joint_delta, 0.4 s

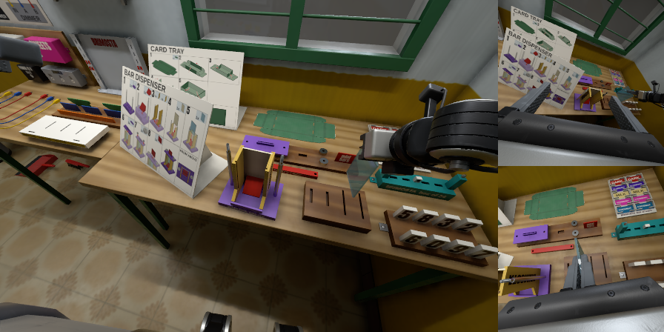R joints 100 62 -106 133 -129 72 81, 445 -219 226, 61 -2 -79, -3 -100 0, 3. L joints 16 59 51 137 -80 100 30, 319 315 446, 77 -41 -50, -33 -91 24, 110. Torso joints 438. Base. Camera 117 10 528, 65 8 -75, 12 -99 0

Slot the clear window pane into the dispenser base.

R591460552483668463338497 L505510497496504497504500 T497
